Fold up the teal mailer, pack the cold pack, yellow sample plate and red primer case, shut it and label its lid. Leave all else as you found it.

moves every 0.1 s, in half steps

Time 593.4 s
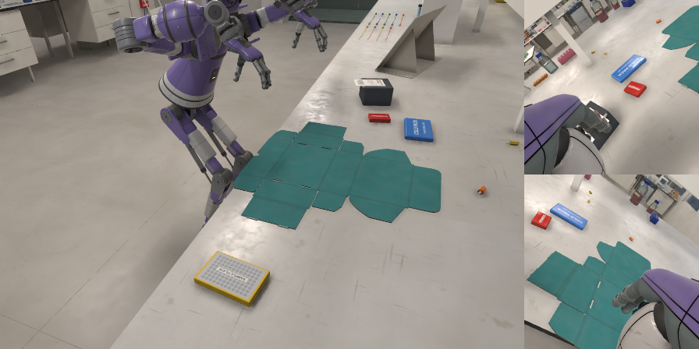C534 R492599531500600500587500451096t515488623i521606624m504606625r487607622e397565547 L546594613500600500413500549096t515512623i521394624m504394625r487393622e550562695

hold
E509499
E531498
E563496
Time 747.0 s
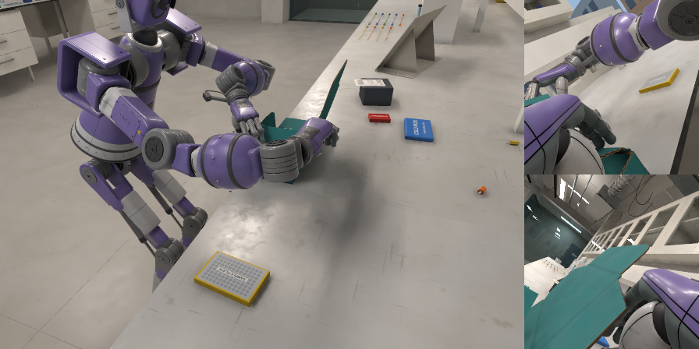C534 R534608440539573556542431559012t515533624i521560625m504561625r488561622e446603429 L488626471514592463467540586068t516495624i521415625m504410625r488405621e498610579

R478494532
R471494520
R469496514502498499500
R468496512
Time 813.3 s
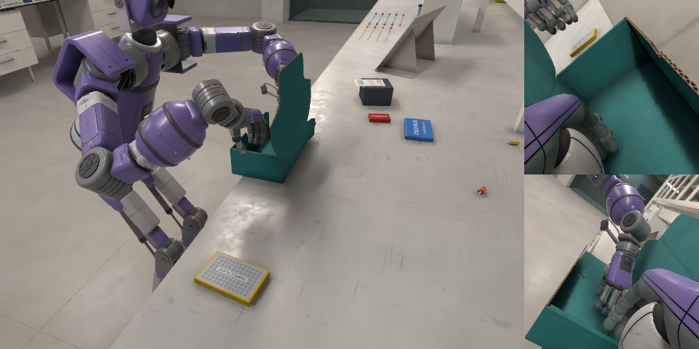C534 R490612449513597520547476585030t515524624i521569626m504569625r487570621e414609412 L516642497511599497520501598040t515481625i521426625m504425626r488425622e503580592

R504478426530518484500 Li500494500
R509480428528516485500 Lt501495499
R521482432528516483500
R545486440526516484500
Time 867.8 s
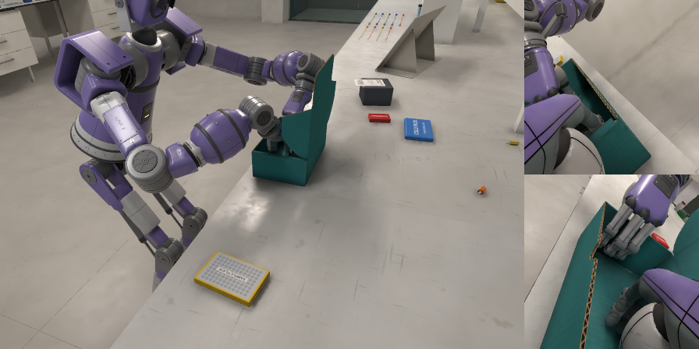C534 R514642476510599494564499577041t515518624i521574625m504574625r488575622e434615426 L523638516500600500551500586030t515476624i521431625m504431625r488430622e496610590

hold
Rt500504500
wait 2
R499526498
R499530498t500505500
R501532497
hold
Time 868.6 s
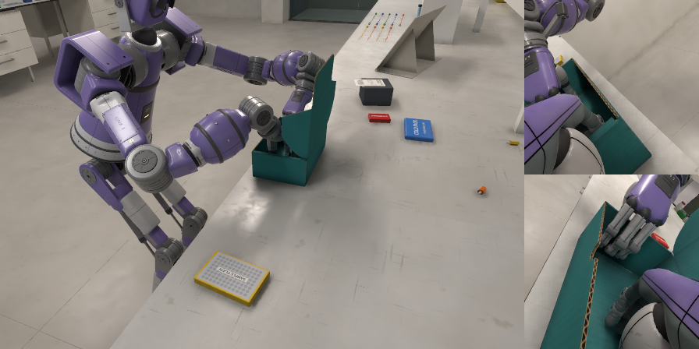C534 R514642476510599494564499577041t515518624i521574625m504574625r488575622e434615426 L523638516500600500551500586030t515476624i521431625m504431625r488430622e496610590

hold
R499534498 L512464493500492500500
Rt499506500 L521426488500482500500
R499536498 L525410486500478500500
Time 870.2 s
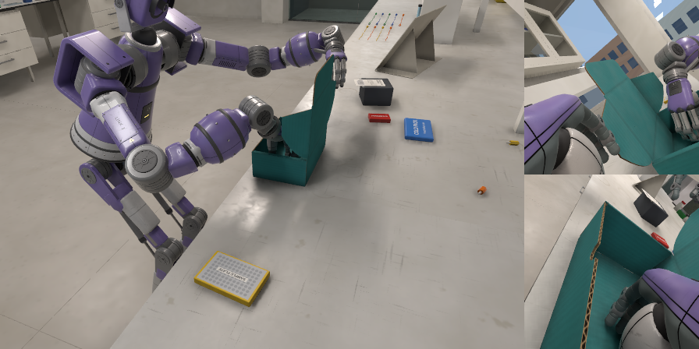C534 R514642476510599494564499577041t515518624i521574625m504574625r488575622e434615426 L559605531497581442505558581030t515476624i521431625m504431625r488430622e497602595

Rt499510499 L583500455477492502500
L540506442485498501500
L497510437493502498500
L467512453496506500500
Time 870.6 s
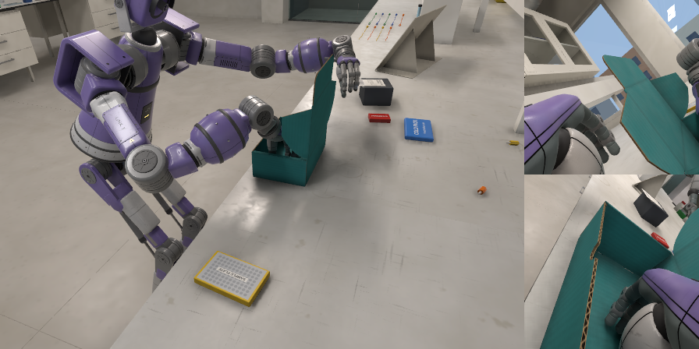C534 R514642476510599494564499577041t515518624i521575625m504574625r488575622e434615426 L564605520497575434504566575030t515476624i521431625m504431625r488430622e502599583

Rt499510499 L450510476494508500500e478550532
Ri500499501 L439508498494510500500
Rt499511499 L434508506494510502500
L429508495
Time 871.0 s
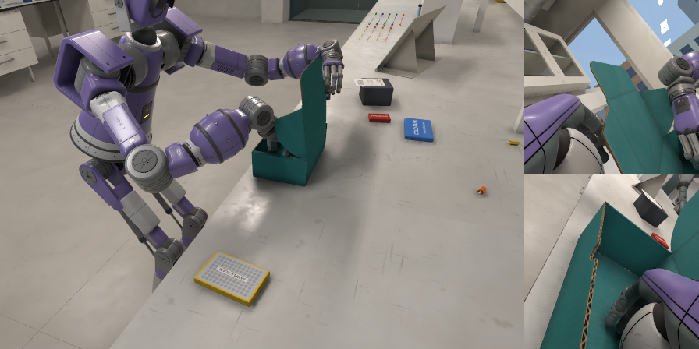C534 R514642476510599494564498577041t515518624i521574626m504574625r488575622e434615426 L550606519492572431508569572030t515476624i521431625m504431625r488430622e496610591

L427508477500498500500
Rt499512499 L436504456502484499500
L450498442503472501500
L464496435503464501500i501496501
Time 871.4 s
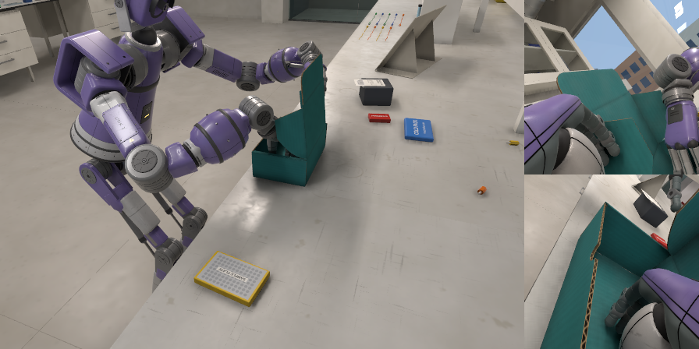C534 R514642477510599494564498577041t515518625i521574626m504574625r488575622e434615426 L538606511503573432497568573028t515476624i521431625m504435624r488430622e487618600

Rt499513499 L476500432503464501500i500499500m501495501
L495502431503462501500e501494508
R501538497i501500500 L512504437500464500500m500495501e509494490
L525508443499470498500
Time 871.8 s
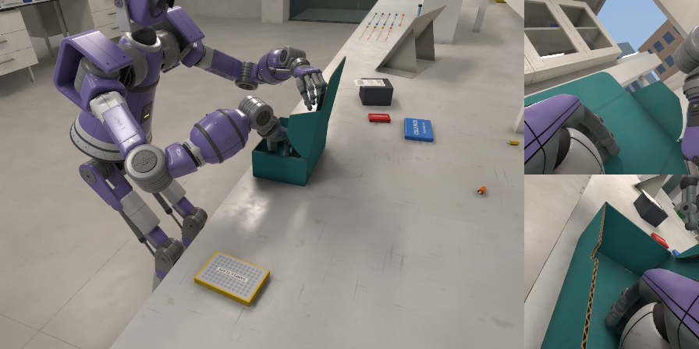C534 R514642476510599494564499577040t515519625i521575626m504574625r488575622e434615426 L537606497520574436477567571031t515476624i521431625m504429625r488433621e487618602

L534510450500476500500m499500500r499497500
L538514464m500501500r499496500
Rt500512498 L533514481m500502500
L501508504500502500500r499496501
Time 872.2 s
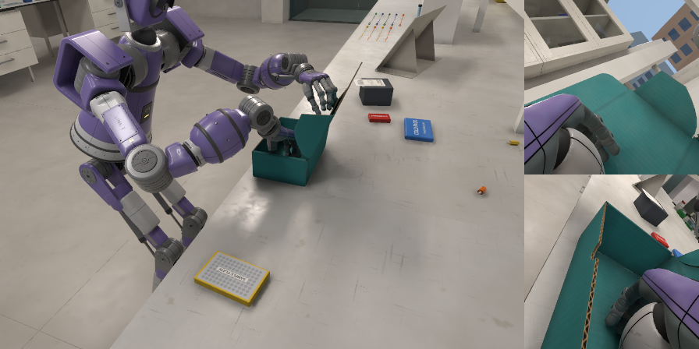C534 R514642476510599493564499577040t515520625i521575626m504574625r488575622e434614426 L543608492525574438472567569030t515476624i521431625m504430625r487431621e489620595

Ri501498500 L466500524500506500500
L448496537500508500500r500497501
L447496542500510500500
Rt499511498i501497500 L467498553501520502500r500499501
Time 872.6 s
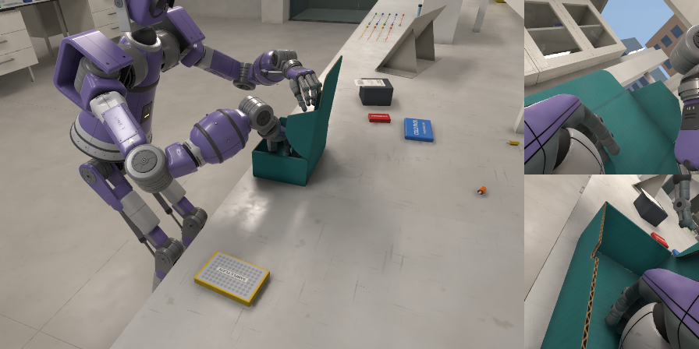C534 R514642476510599494564499577040t515520624i521576625m504574625r488575622e434615426 L531606500522574436477567570030t515476624i521431625m504431625r487428622e485619604

L491500566501530502500
Ri501496500 L506500577503536501500r500501500
L506498581505538502500r500502499
L497496591511534502500
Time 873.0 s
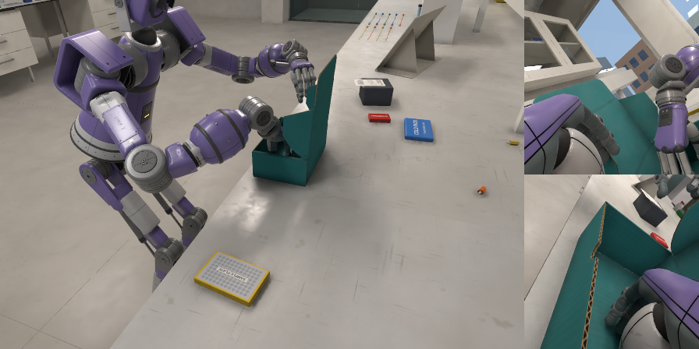C534 R514642476510599494564498577040t515519624i521575625m504574625r488575622e434615426 L530606516505576435495565576030t515476624i521431625m504431625r487429622e482615612

L485498594518526502500
L487498567513516501500
Ri500496499 L496500527507508502500
hold
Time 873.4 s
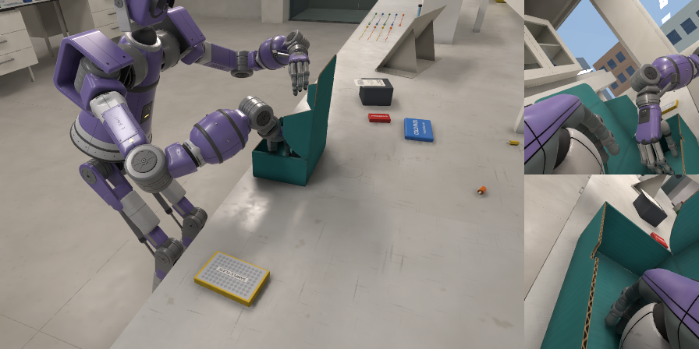C534 R514642476510599494564498577040t515520624i521575625m504574625r488575622e434615426 L527605528499581441502559581030t515476624i521431625m504431625r487430621e480611618

Ri500496500
hold
Ri501495500
R499538498i501495500 L506504500
L506506500
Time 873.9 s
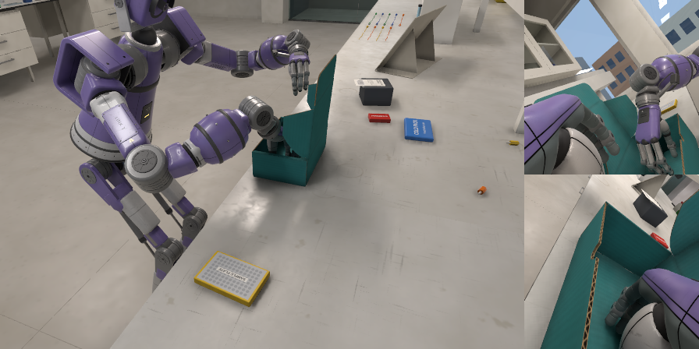C534 R514642476510599494564498577039t514520624i521575625m504574625r488575622e434615426 L527606528499581441502559581030t515476624i521431625m504431625r487430621e480611618

Rt500510499
hold
L506502498
hold
R499530498i501494500 L496504506507498502500t500505500i500495500m500495500r500496500
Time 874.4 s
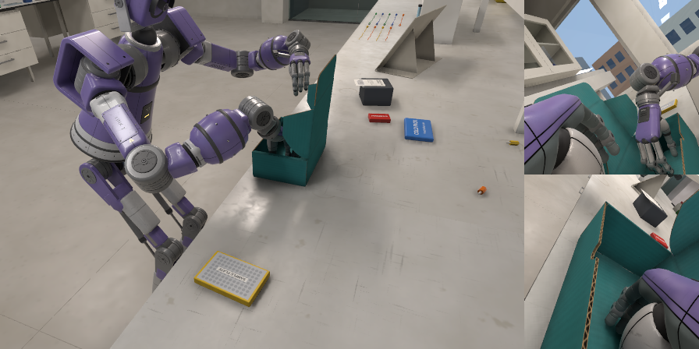C534 R514642476510599494564498577039t515520624i521575625m504574625r488575622e434615426 L527606528499581441502559581030t515476624i521431625m504431625r487430621e480611617

R499514498500498504500 L479508523522496502500t500511500i500489500m500489500r500490500
R497490499500498506500t500509500 L466510534533494502500t500516500i500485500m500484500r500485500
R491456499503498507500t501499501 L457508540537492501500t500518500i500483500m500482500r501483500
R489420500505500507500t501492501i499500500 L456508541537492501500t500518500i500482500m500482500r501483500
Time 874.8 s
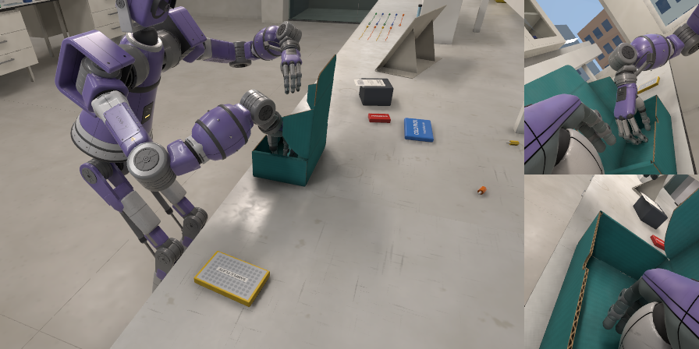C534 R513636476506600496563499578029t515528624i522569625m504574625r488575622e436613425 L520608536500592462497538592066t515493625i521413625m504412626r487412622e477603625

R487406501505500509500t500491500i499504500 L456510541537492503500t500518500i500482500m500482500r500486500
R480408497506500510500i499505500 L457512540537492503500t500516498m500484499r500483500
R465420488506502510500t500497500 L459512539537494503500i500492498r500488500
R445438478503506507500 L459510539537494503500i500496499
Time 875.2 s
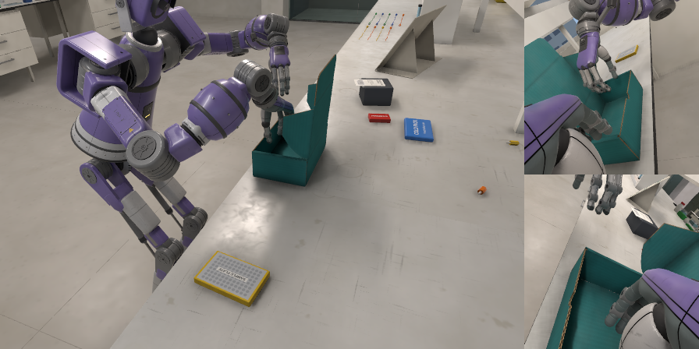C534 R507617475499600500564501577039t515520624i521574625m504574625r488575622e438604423 L511611546500599489491511599096t515511623i521397625m504394625r488394622e474594632

R425460471500508504500 L457510540537492503500
R413478463500510504500e432486451 L465510533530494501500
R412486461498510505500 L482506515516498502500
R412490455498510505500 L495502504
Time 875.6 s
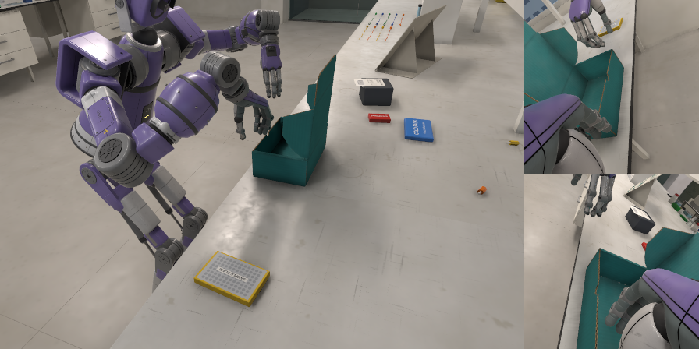C534 R489612467497600498570503572040t515520624i521574625m504574625r488575622e425601414 L505612552499600506488494599096t515512623i521394624m504394625r488393622e473590633

R416494449497508503500
R422500442497506503500
R424502435498506505500
R428506429498506505500
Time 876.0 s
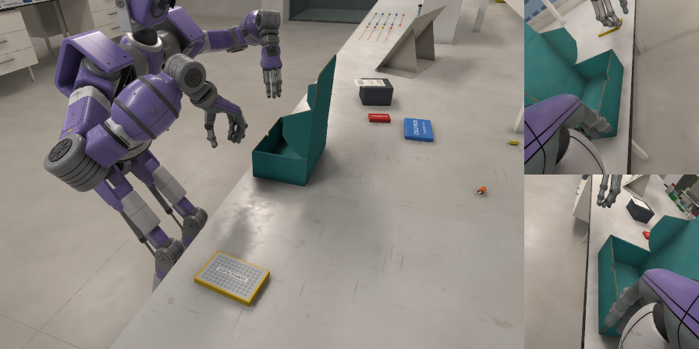C534 R472612454495600497573506568040t515520624i521574625m504574625r488575622e405597406 L505612552499600506488494599096t515512623i521394624m504394625r488393622e473590633

R430506428498506505500
R444504442
R470502471499502503500
hold
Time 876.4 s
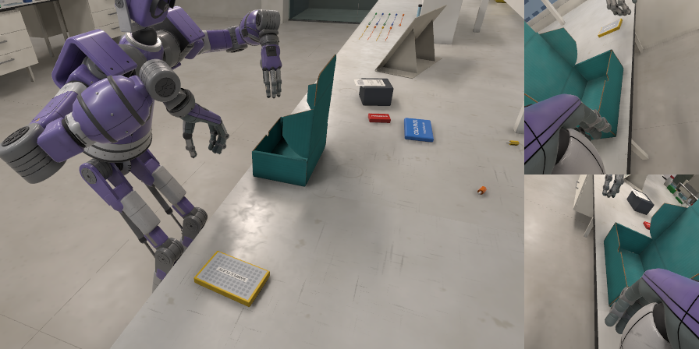C534 R462612445494600496575508566040t515520624i521574625m504574625r488575622e386590404 L505612552499600506488494599096t515512623i521394624m504394625r488393622e473590633

hold
hold
hold
hold
L498500501
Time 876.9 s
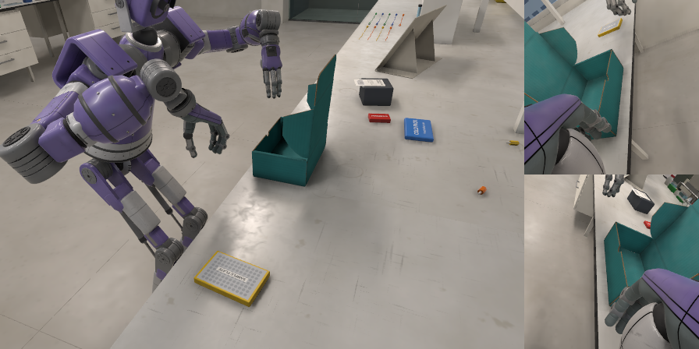C534 R463612445493600496575508566040t515520624i521574625m504574625r488575622e386590404 L505612552499600506488493599096t515512623i521394624m504394625r488393622e473590633

L494498500
hold
hold
hold
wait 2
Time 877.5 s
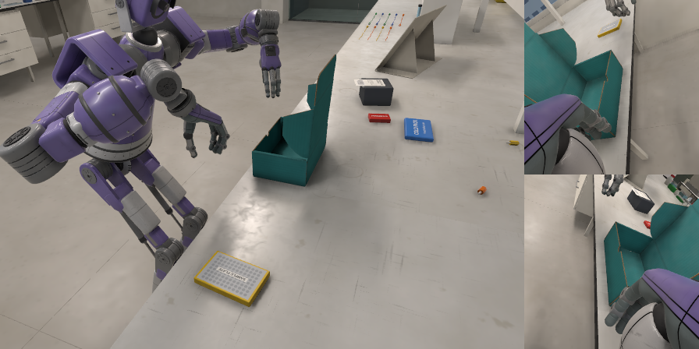C534 R463613445493600496575508566040t515520624i521574625m504574625r488575622e386590404 L504612552499600506488493599096t515512623i521394624m504394625r488393622e473589633

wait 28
B502500500
B511500500
B524500499
B539500499
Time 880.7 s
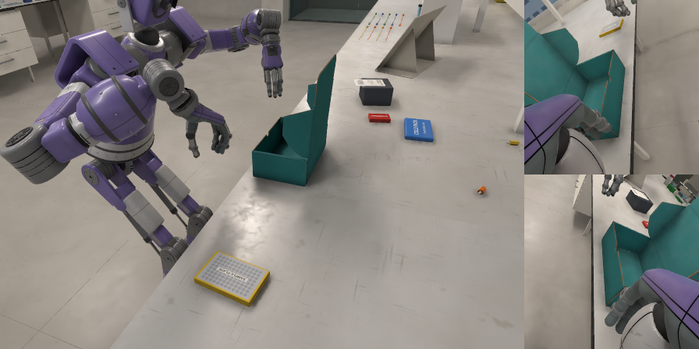C534 R466612443494600495575508566040t515520624i521574625m504574625r488575622e390590402 L507611550499600506488494599096t515512623i521394624m504394625r488393622e477589632

B550500499
B557499499
B561499498
R499500498 B561499498
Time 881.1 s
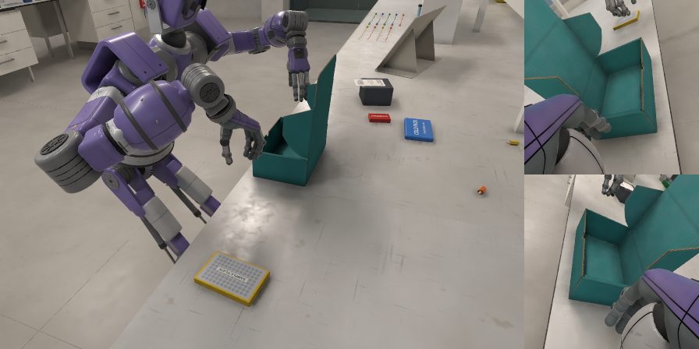C534 R488612434493600496575508566040t515520624i521574625m504574625r488575622e412590393 L530612541499600506488494599096t515512623i521394624m504394625r488393622e499589623

B556500498
B547500499
B537500499
B524500499
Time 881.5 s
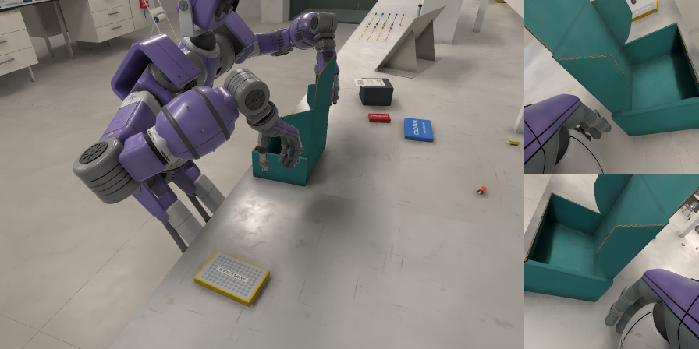C534 R508613426493600496575508565040t515520624i521574625m504574625r488575622e431590386 L551612533499600507489493599096t515512623i521394624m504394625r488393622e519590614

B510500500
hold
hold
hold
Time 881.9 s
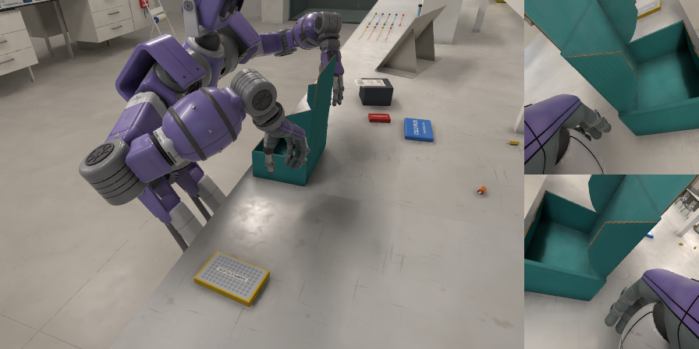C534 R509612425493600496575508565040t515520624i521574625m504574625r488575622e433590385 L552612532499600506489494599096t515512623i521394624m504394625r488393622e522590614

hold
hold
hold
hold
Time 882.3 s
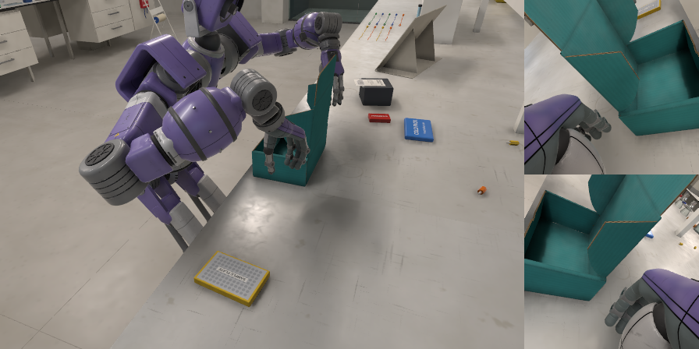C534 R510613425493600496575508565040t515520624i521574625m504574625r488575622e433590385 L552612532499600506489493599096t515512623i521394624m504394625r488393622e522589614

hold
hold
hold
hold
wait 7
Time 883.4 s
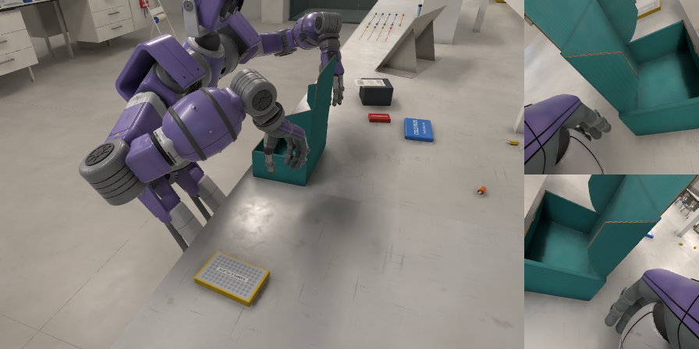C534 R510613425493600496575508565040t515520624i521574625m504574625r488575622e433590385 L552612532499600506489493599096t515512623i521394624m504394625r488393622e522590614

L535504501500484500500
L569506501499468498500
L584508501497464499500
L584508501497464499500
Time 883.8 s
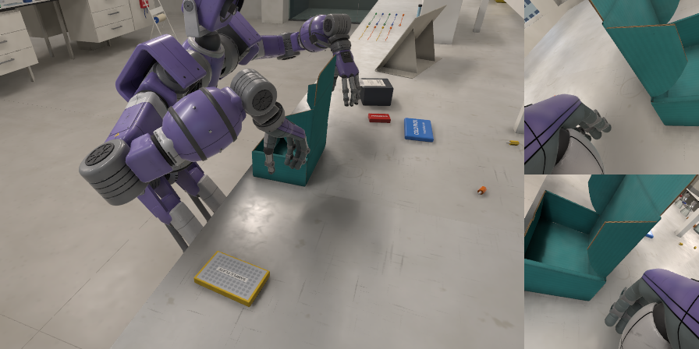C534 R510613425493600496575508565040t515520624i521574625m504574625r488575622e433590385 L566613532498600505468494595096t515512623i521394624m504394625r488393622e525592611

L586508500499462496500
L584506499499462496500
L584506501499462496500
L582508502499462496500
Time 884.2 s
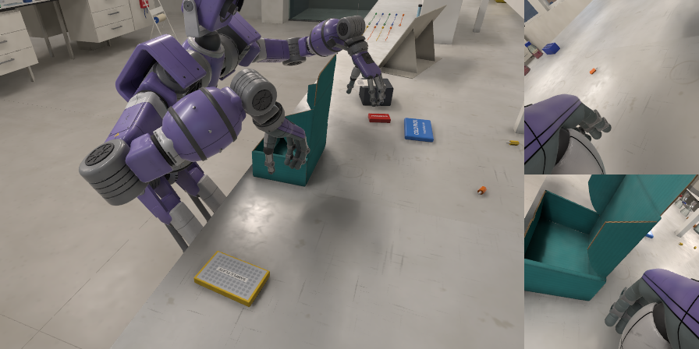C534 R510613425493600496575508565040t515520624i521574625m504574625r488575622e433590385 L584615532498600503443496582096t515512623i521394624m504394625r488393622e530596604

L584508501499462496500
L584508501499462496500
L584508501499462498500
L584508501499462498500
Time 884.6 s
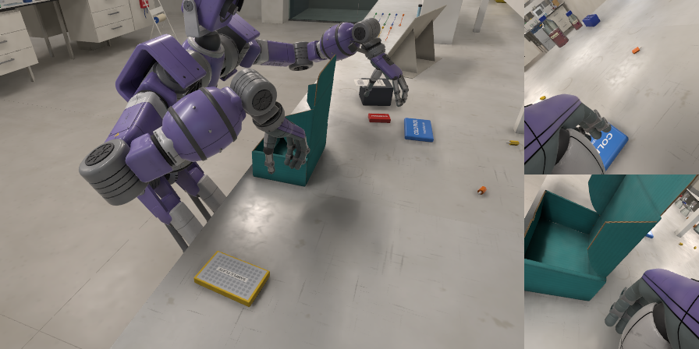C534 R510612425493600496575508565040t515520624i521574625m504574625r488575622e433590385 L602617532497600502423497563096t515512623i521394624m504394625r488393622e537598596

L584506501500462496500
L584506501500462496500
L584508501499462496500
L575516500499464496500
